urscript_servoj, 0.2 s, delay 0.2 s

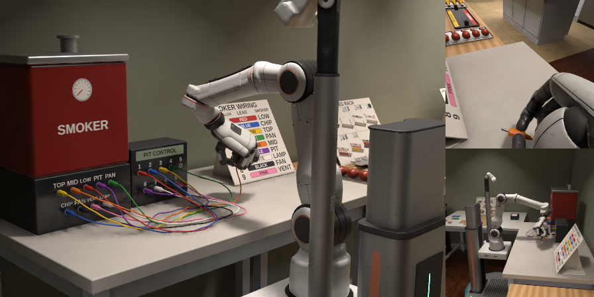R joints 2 6 101 -70 101 122, 550 -191 92, 38 -27 -89, -73 -67 -11, 0, tips 25 52 154, 26 79 156, 10 64 89, -14 60 80, -31 59 72. Torso joints 349. Base. Camera -844 1197 522, 71 -68 -18, -69 -72 0
servoj([0.0393, 0.0973, 1.7596, -1.2185, 1.7591, 2.1371])
rq_move(255)
set_thumb([0.025, 0.052, 0.154])
set_index([0.026, 0.079, 0.156])
set_middle([0.010, 0.064, 0.089])
set_ring([-0.014, 0.060, 0.080])
set_little([-0.031, 0.059, 0.072])
set_torso([0.349])
set_base([0.000, 0.000, 0.0000])

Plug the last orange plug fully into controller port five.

servoj([-0.0519, -0.1091, 1.9357, -1.0658, 1.4658, 2.0390])
set_thumb([0.026, 0.060, 0.151])
set_index([0.027, 0.072, 0.153])
set_middle([0.009, 0.064, 0.089])
set_ring([-0.015, 0.060, 0.080])
set_little([-0.030, 0.059, 0.072])
